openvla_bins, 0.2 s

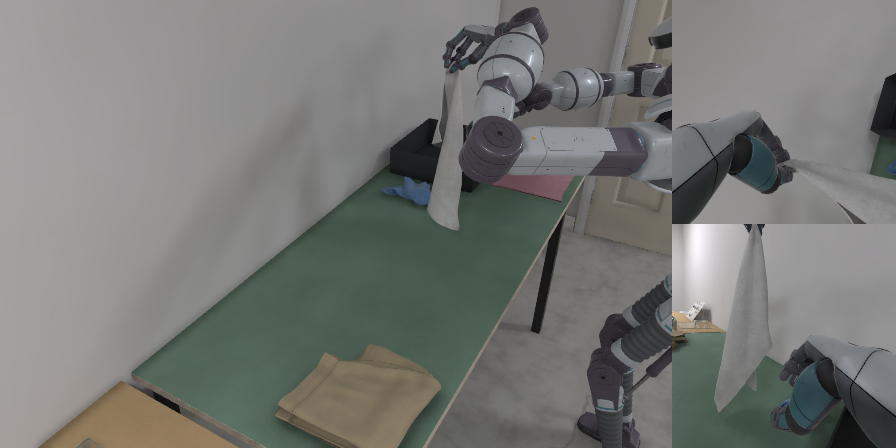R 508 -272 2038, -34 93 10, -93 -33 -13, 48, tips 22 25 153, 30 92 155, 6 93 155. L 340 -462 1727, -61 60 52, 35 79 -50, 0, tips 22 -50 153, 30 -65 156, 5 -60 153. Base. Camera 1905, -2 -85 -52

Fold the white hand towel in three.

121 134 129 104 133 121 107 128 128 128 128 128 128 128 128 128 128 128 128 128 128 128 0 128 128 128 128 128 128 128 128 128 128 128 128
